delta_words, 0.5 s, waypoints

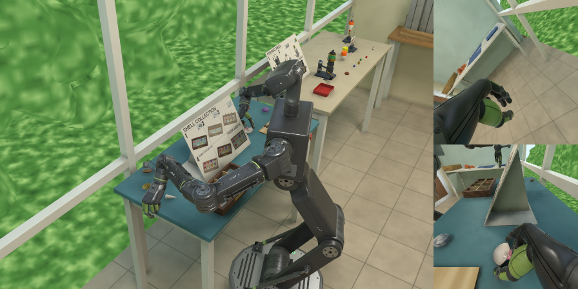R 183 1382 2124, 42 78 -47, -77 4 -64, 43, tips 15 7 124, 15 87 125, 6 44 74, -10 40 66, -22 39 60. L -265 1292 1339, 8 99 -13, 56 6 82, 13, tips 15 -33 125, 24 -61 126, 6 -61 126, -10 -41 66, -22 -39 59. Base. Camera 1398, 0 57 82, 100 0 0

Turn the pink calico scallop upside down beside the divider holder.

R right 0 close 11t500507500i500492500m500500501r500500501l500500500 L right 0t500501500i500500500m500499500r500500500l500500500 B500500500
